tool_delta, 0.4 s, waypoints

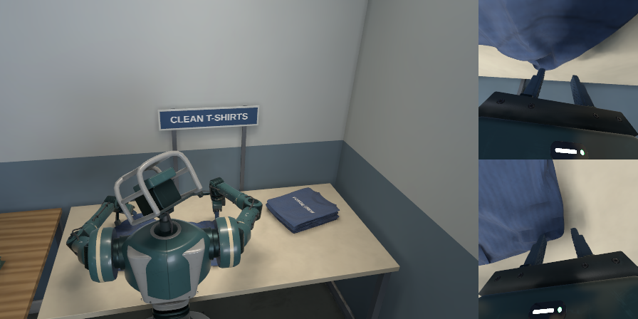R -82 1181 1614, -1 100 9, -14 -9 99, 49. L -544 1182 1619, 15 75 64, -97 0 22, 51. Base. Camera 2045, 2 46 89, 100 -3 0

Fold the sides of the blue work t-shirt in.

R499499520503500500500 L507508517501500499497 B500500500
